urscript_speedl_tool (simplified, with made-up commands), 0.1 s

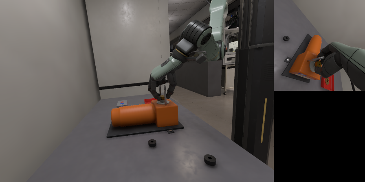R 102 132 523, 5 94 33, -99 0 15, 19, tips 19 38 148, 31 76 149, 7 76 149, -13 50 70. Camera 260, -2 19 98, 100 10 0

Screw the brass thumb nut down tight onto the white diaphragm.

speedl(in_tool([0.006, 0.003, -0.001, 0.49, 0.00, 1.28]), a=5)
rq_move(245)
set_thumb([-0.012, -0.049, 0.021])
set_index([0.006, 0.028, 0.009])
set_middle([0.003, 0.008, 0.011])
set_ring([0.000, 0.000, 0.000])
